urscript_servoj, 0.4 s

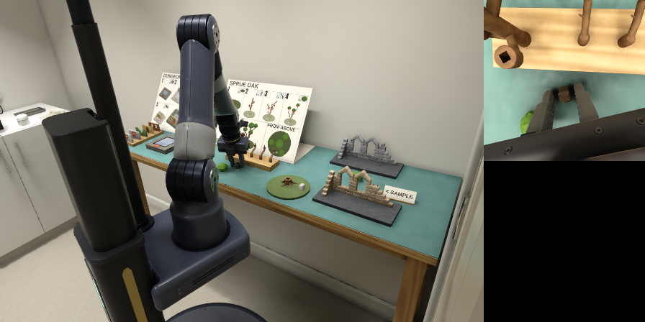R joints -39 33 108 -4 24 9, 387 258 19, 21 14 -97, 55 -84 0, 30. Torso joints 461. Base. Camera -256 -647 598, 53 72 -46, 78 -62 -7
servoj([-0.6829, 0.5789, 1.8925, -0.0681, 0.4150, 0.1599])
rq_move(186)
set_torso([0.461])
set_base([0.000, 0.000, 0.0000])

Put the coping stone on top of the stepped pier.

servoj([-0.6837, 0.5786, 1.8920, -0.0689, 0.4162, 0.1613])
rq_move(254)
set_base([0.000, 0.000, 0.0002])
